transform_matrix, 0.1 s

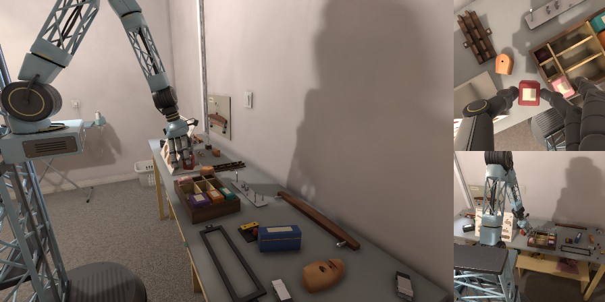R 575 -92 145, 26 -10 -96, -59 -80 -8, 39, tips 0 -32 176, 30 95 176, 0 30 178, -30 97 176. Camera 251 -1014 463, 48 83 -30, 86 -51 -2
matrix: 0.764 -0.589 0.264 0.575 -0.586 -0.804 -0.096 -0.092 0.269 -0.081 -0.960 0.145; gripper: 0.039; thumb: 0.000 -0.032 0.176; index: 0.030 0.095 0.176; middle: 0.000 0.030 0.178; ring: -0.030 0.097 0.176

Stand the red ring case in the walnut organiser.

matrix: 0.797 -0.540 0.271 0.576 -0.543 -0.837 -0.072 -0.098 0.266 -0.090 -0.960 0.149; gripper: 0.024; thumb: 0.000 -0.029 0.175; index: 0.030 0.103 0.172; middle: 0.000 0.025 0.177; ring: -0.030 0.104 0.172
